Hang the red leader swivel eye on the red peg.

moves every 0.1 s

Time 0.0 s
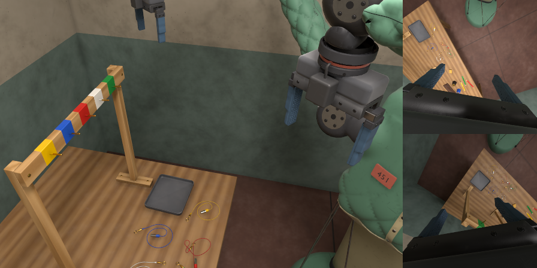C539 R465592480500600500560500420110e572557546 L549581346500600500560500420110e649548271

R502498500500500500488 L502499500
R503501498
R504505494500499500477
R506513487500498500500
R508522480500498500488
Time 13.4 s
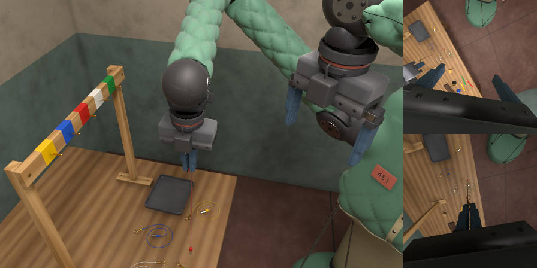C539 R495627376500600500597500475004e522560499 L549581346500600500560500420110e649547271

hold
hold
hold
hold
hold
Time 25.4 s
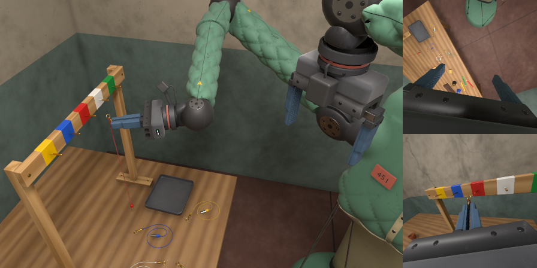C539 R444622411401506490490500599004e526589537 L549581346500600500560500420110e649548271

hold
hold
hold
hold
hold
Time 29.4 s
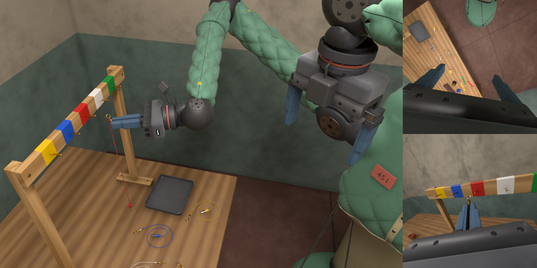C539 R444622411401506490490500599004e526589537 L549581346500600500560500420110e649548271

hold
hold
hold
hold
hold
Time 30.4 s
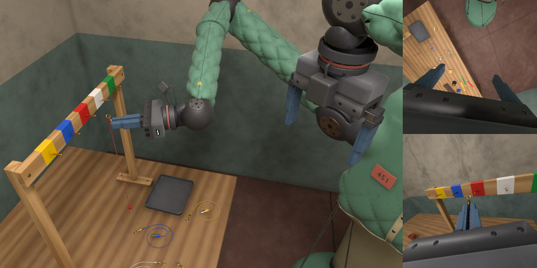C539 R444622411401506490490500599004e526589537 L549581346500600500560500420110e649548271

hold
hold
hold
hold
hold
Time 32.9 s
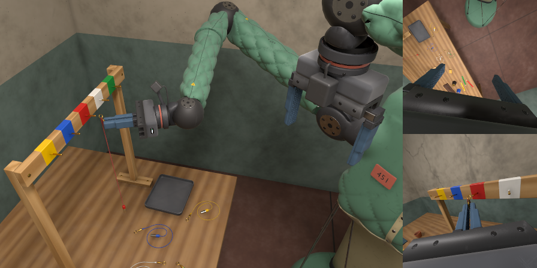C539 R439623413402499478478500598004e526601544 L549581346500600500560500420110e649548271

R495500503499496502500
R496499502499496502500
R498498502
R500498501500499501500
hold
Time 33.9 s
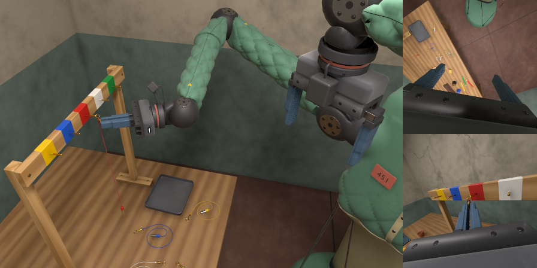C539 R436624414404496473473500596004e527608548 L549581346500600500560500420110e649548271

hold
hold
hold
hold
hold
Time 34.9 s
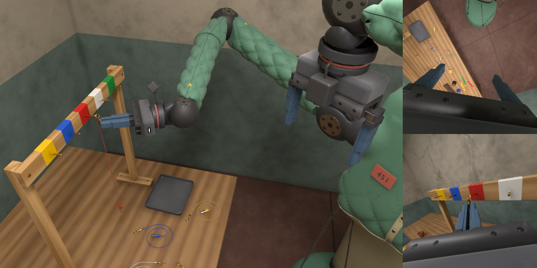C539 R436624414404496473473500596004e527608548 L549581346500600500560500420110e649548271

hold
hold
hold
hold
hold
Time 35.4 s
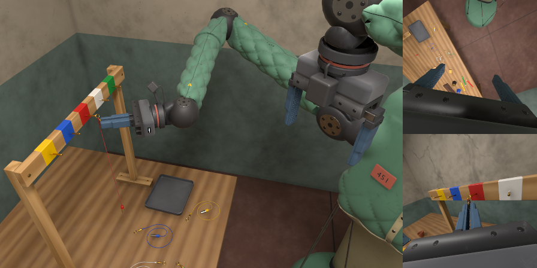C539 R436624414404496473473500596004e527608548 L549581346500600500560500420110e649548271

hold
hold
hold
hold
hold
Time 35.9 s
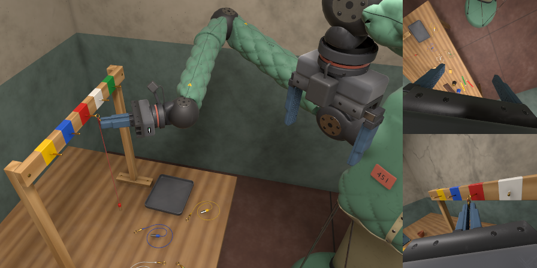C539 R436624414404496473473500596004e527608548 L549581346500600500560500420110e649548271

hold
hold
R500499501
R499499501
R498499501
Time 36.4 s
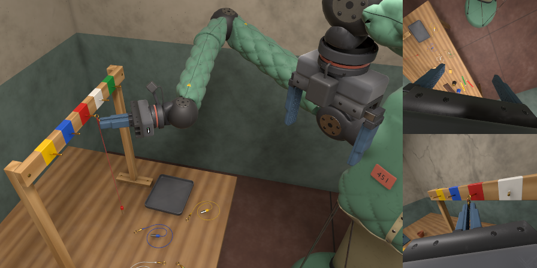C539 R436624414404496473473500596004e527608548 L549581346500600500560500420110e649548271

R498498501
R498499501
R498499502
R498499502
R498498502
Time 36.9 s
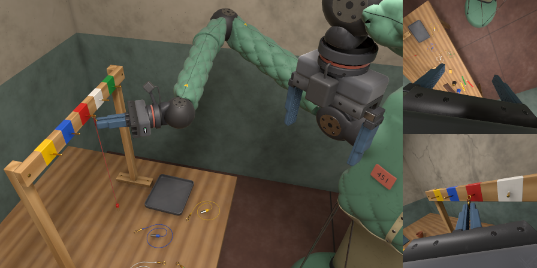C539 R433625415404496473473500596004e526608548 L549581346500600500560500420110e649548271

R497499501
R497499501
R497499501
R497499502
R498499502
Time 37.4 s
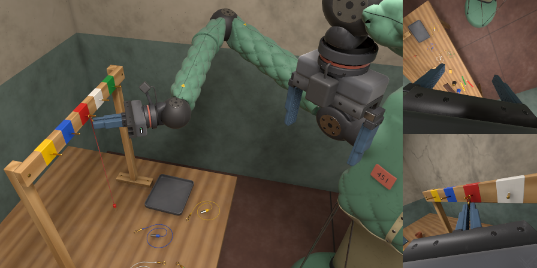C539 R431625415404496473473500596004e526608547 L549581346500600500560500420110e649548271

R499498501
hold
hold
hold
hold
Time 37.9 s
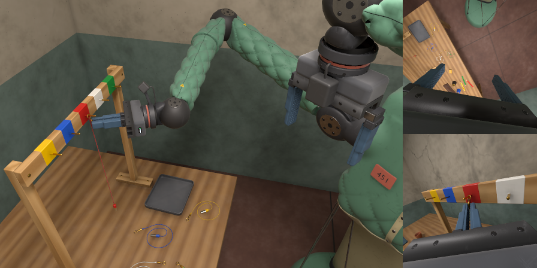C539 R430625415404496473473500596004e526608547 L549581346500600500560500420110e649548271

hold
R503498501
hold
hold
hold
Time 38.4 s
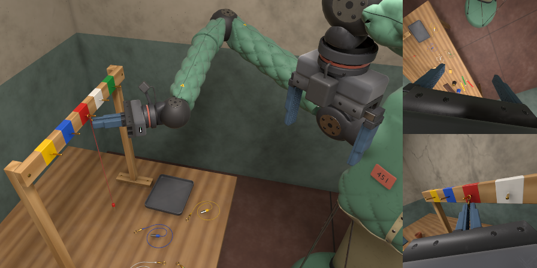C539 R430625415404496473473500596004e526609548 L549581346500600500560500420110e649548271

hold
hold
hold
R502498500
hold
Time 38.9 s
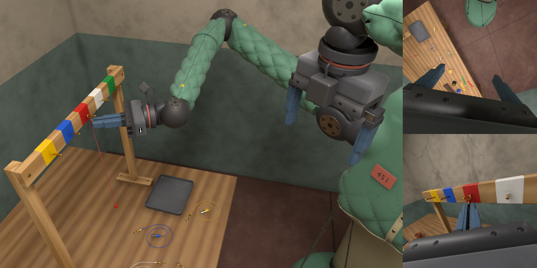C539 R430625415404496473473500596004e526609548 L549581346500600500560500420110e649548271

hold
hold
hold
hold
hold
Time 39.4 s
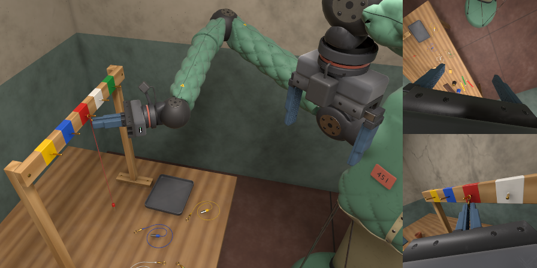C539 R430625415404496473473500596004e526609548 L549581346500600500560500420110e649548271

hold
hold
hold
hold
hold
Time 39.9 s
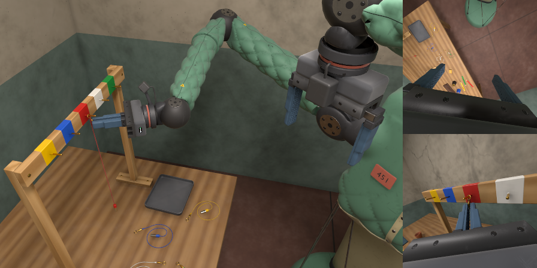C539 R430625415404496473473500596004e526609548 L549581346500600500560500420110e649548271

hold
hold
hold
R502498500500500500512
hold
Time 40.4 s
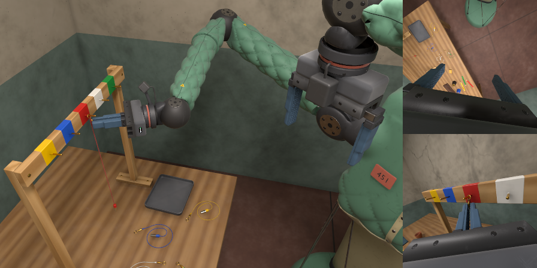C539 R430625415404496473473500596005e526609548 L549581346500600500560500420110e649548271

hold
hold
R503498501
R505498501e498502500
R509498502500500500507e499505501
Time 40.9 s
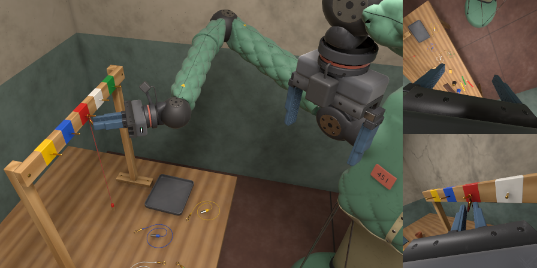C539 R431625416404496473473500596023e526610548 L549581346500600500560500420110e649548271

R516498504e501510504
R523497506
R530497508
R532498509e506533514
R528498508e503542512
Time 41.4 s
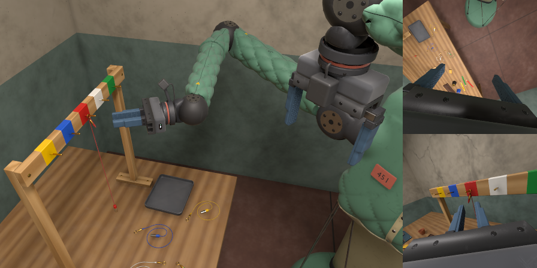C539 R444625419404496473473500596023e529623555 L549581346500600500560500420110e649548271

R522498506e503523507
R520499504e507492504
R519497505e510480504
R519498505e509490505
R516498504e505496502
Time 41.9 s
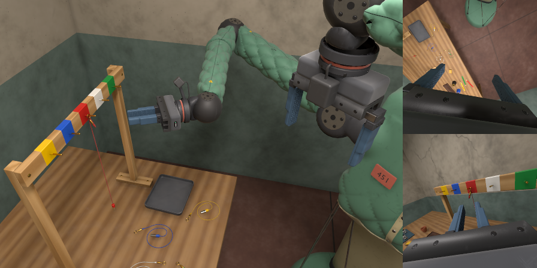C539 R454625422404496473473500596023e534622559 L549581346500600500560500420110e649548271

R509499503e501501501
Re497505498
hold
hold
hold
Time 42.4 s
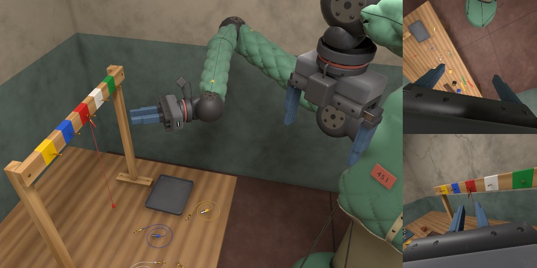C539 R454625422404496474474500596023e536620559 L548581346500600500560500420110e648548271

R503497500
R503497499
R503497499
hold
hold
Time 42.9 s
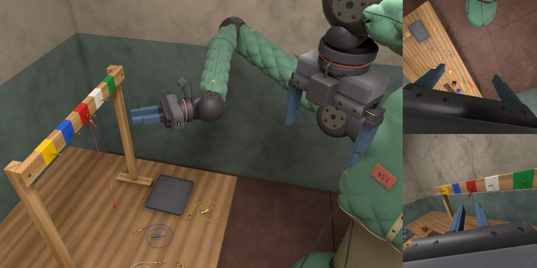C539 R455625422404496473473500596023e535620559 L549581346500600500560500420110e649548271

hold
R502498500
hold
hold
hold
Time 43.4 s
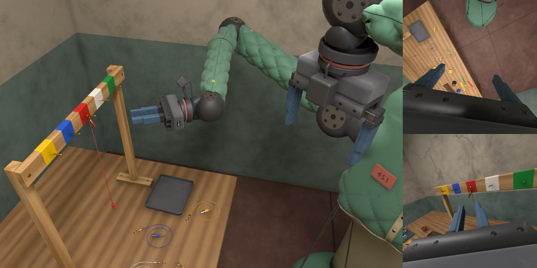C539 R455625422404496473473500596023e535620559 L549581346500600500560500420110e649548271

hold
hold
hold
hold
hold
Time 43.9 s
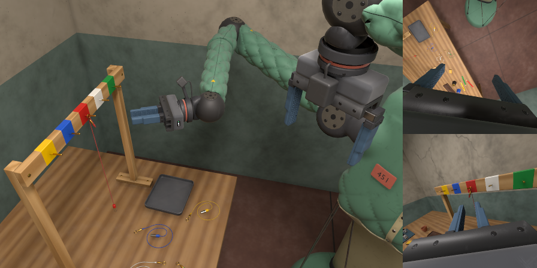C539 R455625422404496473473500596023e535620559 L549581346500600500560500420110e649548271

hold
hold
hold
hold
hold
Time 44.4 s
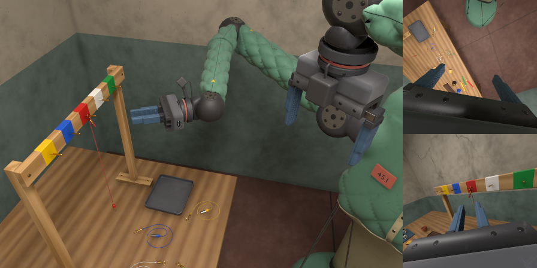C539 R455625422404496473473500596023e535620559 L549581346500600500560500420110e649548271

hold
hold
hold
hold
hold
hold
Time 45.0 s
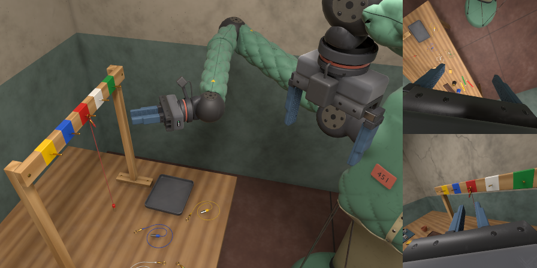C539 R455625422404496473473500596023e535620559 L549581346500600500560500420110e649548271

hold
hold
hold
hold
hold
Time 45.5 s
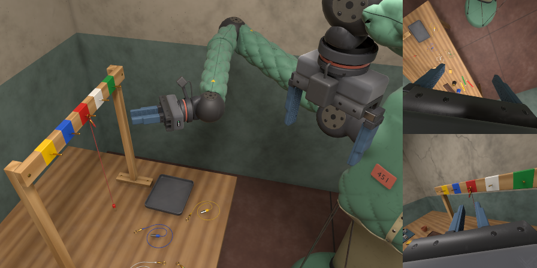C539 R455625422404496473473500596023e535620559 L549581346500600500560500420110e649548271

done
